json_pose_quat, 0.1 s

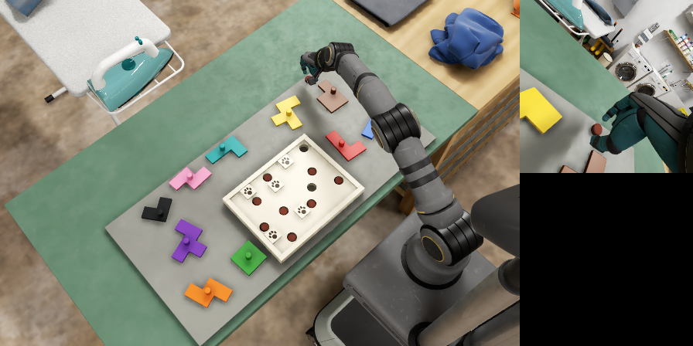R 664 -172 60, -1 1 -100, 98 -19 -1, 18, tips 13 18 104, 13 61 106, 6 37 62. Base. Camera 4 559 1323, 36 -29 -89, -66 -75 -3
{"arm": {"position": [0.664, -0.172, 0.060], "rotation": [0.005, -0.772, -0.636, 0.002], "gripper": 0.018, "thumb": [0.013, 0.018, 0.104], "index": [0.013, 0.061, 0.106], "middle": [0.006, 0.037, 0.062]}, "base": [0.000, 0.000, 0.000]}

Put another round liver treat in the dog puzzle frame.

{"arm": {"position": [0.680, -0.185, 0.046], "rotation": [0.001, -0.780, -0.625, -0.002]}}
